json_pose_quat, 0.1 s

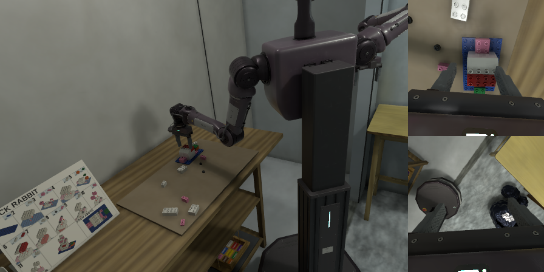R 370 -491 299, 0 0 -100, 0 -100 0, 110. L 442 500 108, 1 1 -100, 68 73 1, 68. Base. Camera -956 487 864, 89 -6 -46, -15 -98 -15
{"right": {"position": [0.370, -0.491, 0.299], "rotation": [0.001, -1.000, 0.001, 0.001], "gripper": 0.110}, "left": {"position": [0.442, 0.500, 0.108], "rotation": [0.001, 0.366, 0.931, 0.004], "gripper": 0.068}, "base": [0.000, 0.000, 0.000]}

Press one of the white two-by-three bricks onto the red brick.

{"right": {"position": [0.369, -0.491, 0.299]}, "left": {"position": [0.396, 0.518, 0.094], "rotation": [0.001, 0.394, 0.919, 0.004], "gripper": 0.042}}
